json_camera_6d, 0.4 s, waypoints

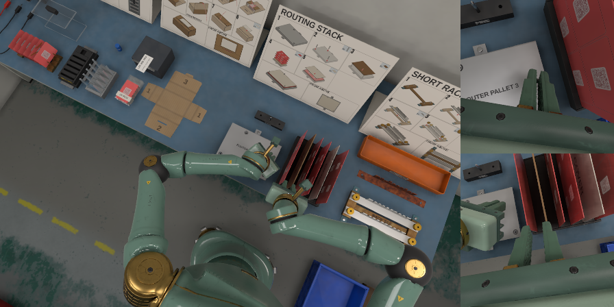R 187 105 929, 24 -30 92, 89 44 -9, 17. L 146 11 1043, 40 -12 91, 58 80 -15, 5. Base. Camera 1101, 0 -20 -98
{"right": {"position": [0.187, 0.105, 0.929], "rotation": [0.378, -0.846, -0.377, 0.893, 0.440, -0.092], "gripper": 0.017}, "left": {"position": [0.146, 0.011, 1.043], "rotation": [0.707, -0.593, -0.386, 0.585, 0.797, -0.153], "gripper": 0.005}, "base": [0.000, 0.000, 0.000]}

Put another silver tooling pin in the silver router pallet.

{"right": {"position": [0.187, 0.105, 0.929], "rotation": [0.378, -0.846, -0.377, 0.893, 0.441, -0.093], "gripper": 0.017}, "left": {"position": [0.130, 0.066, 1.048], "rotation": [0.707, -0.597, -0.379, 0.586, 0.794, -0.159], "gripper": 0.000}, "base": [0.000, 0.000, 0.000]}
